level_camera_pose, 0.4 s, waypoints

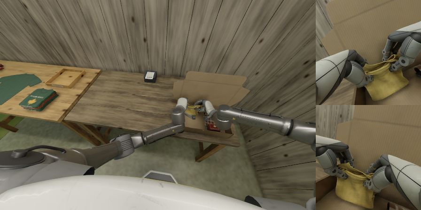R 288 637 482, -39 80 45, 13 -44 89, 6, tips 17 40 134, 24 61 135, 6 63 135, -12 58 132. L 211 637 493, 33 86 38, -13 44 -89, 6, tips 17 -40 134, 25 -62 134, 6 -62 135, -11 -58 132. Base. Head 9 52. Camera 735, 0 79 62, 100 0 0
R572659371461580545513456589006t500500500i500500500m500500500r500500500 L553659373533586538487544411006t500500500i500500500m500500500r500500500 B500500500 E500500

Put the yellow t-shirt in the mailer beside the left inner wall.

R571661364461580545513456589000t502516494i499492497m500495498 L552661367533587537487543411000t502480493i499510496m500507497r500501500
